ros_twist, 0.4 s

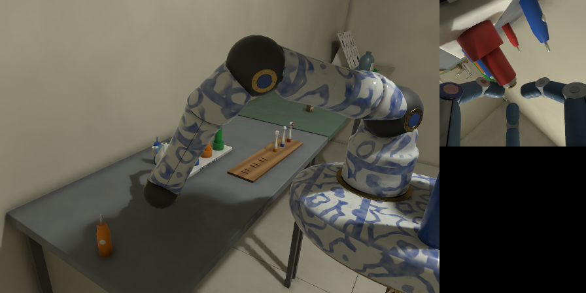R 554 77 898, 48 -88 -3, 44 22 87, 24, tips 0 -20 133, 17 10 132, -17 10 132. Base. Camera 40 739 1274, 46 -79 -41, -86 -51 4

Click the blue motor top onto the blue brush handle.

twist: {linear: {x: -0.001, y: 0.001, z: 0.031}, angular: {x: 0.00, y: 0.00, z: 0.00}}
gripper: {position: 0.025}
thumb: {thumb_x: 0.000, thumb_y: 0.003, thumb_z: -0.001}
index: {index_x: 0.000, index_y: 0.000, index_z: 0.000}
middle: {middle_x: 0.003, middle_y: -0.003, middle_z: 0.000}
cmd_vel: {linear: {x: 0.000, y: 0.000}, angular: {z: 0.000}}
